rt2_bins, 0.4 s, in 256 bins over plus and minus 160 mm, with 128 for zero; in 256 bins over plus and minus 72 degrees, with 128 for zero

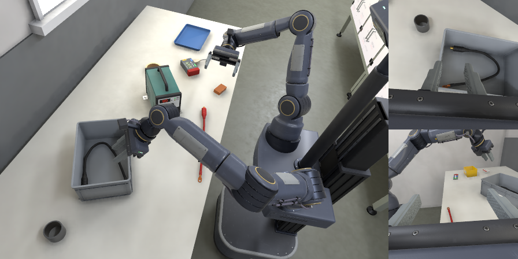R 418 -220 305, 14 99 -7, 99 -14 1, 110. L 706 241 256, 63 22 -74, 40 -91 8, 36. Camera 464 674 972, 1 -63 -77, -98 -15 11

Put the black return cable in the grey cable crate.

0 128 128 128 128 128 128 0 121 128 133 134 131 122 170
